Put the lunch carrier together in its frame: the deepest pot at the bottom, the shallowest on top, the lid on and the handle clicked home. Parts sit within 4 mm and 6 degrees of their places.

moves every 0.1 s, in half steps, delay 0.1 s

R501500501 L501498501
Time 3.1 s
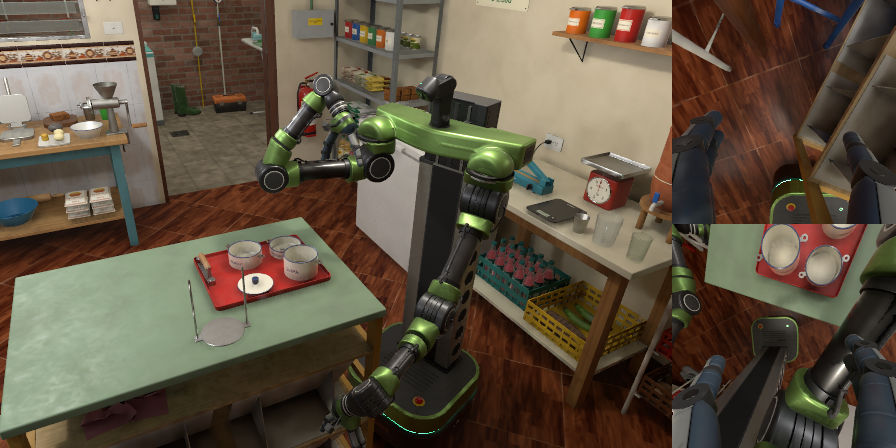C529 R512648631501599485424511564126t500425646i512574647m488574647e453666637 L514800476491599492429499570126t500575645i512426647m488426647e583731536

R501496501 L501496501
R501490501e501496496 L501490501e497488497
R504480501e501486496 L501480501e497478497
R504472501e503476494 L501470501e497466497
R504462501e503466494 L503460500e497456497
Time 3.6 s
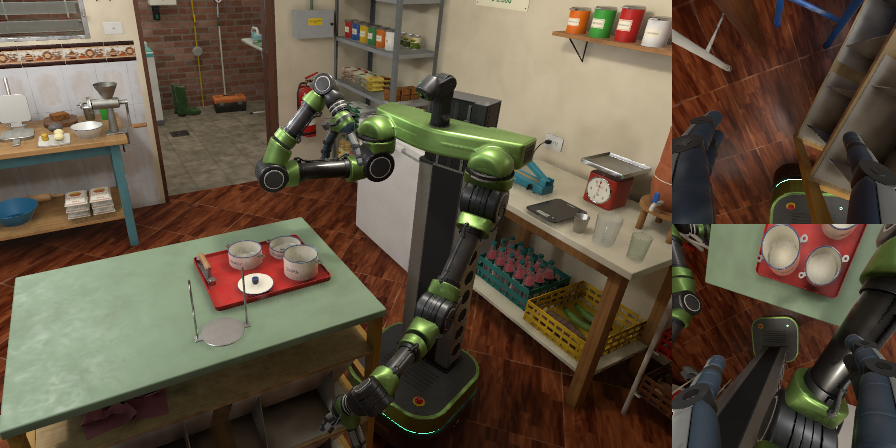C529 R512647631501599485424511564126t500425646i512574647m488574647e453664637 L514799476491599492429499570126t500575645i512426647m488426647e583730536

R503452503e503456494 L503450500e497448497
R501440501e501446496 L503440500e499444499
R501432501e501438496 L501430501e499444499
R501436501e501442496 L501434501e499444499
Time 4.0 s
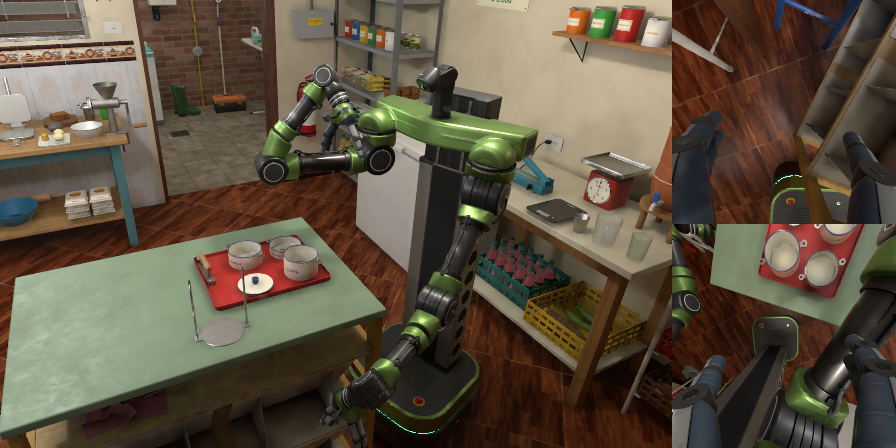C529 R512640631501599485424511564126t500425646i512574647m488574647e453657637 L514792476491599492429499570126t500575645i512426647m488426647e583723536

R504442501e503446494 L501440501e497444497
R504446501e503450494 L501446501e497444497
R503446500e503450494 L501446501e497444497
R501446501e501452496 L501446501e497444497
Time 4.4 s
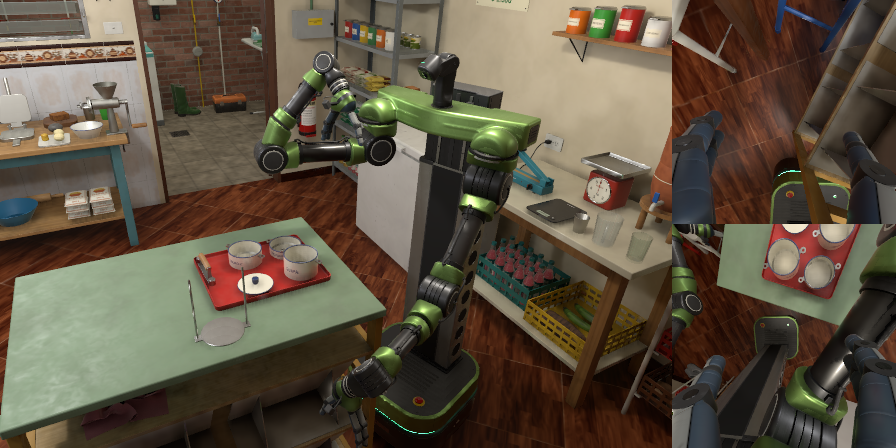C529 R512629631501599485424511564126t500425646i512574647m488574647e453647637 L514781476491599492429499570126t500575645i512426647m488426647e583715536

R501448501e501454496 L501448501e497444497
R503450503e501456496 L501450501e497444497
R503448503e501452496 L501446501e497444497
R503446503e501452496 L501446501e497444497
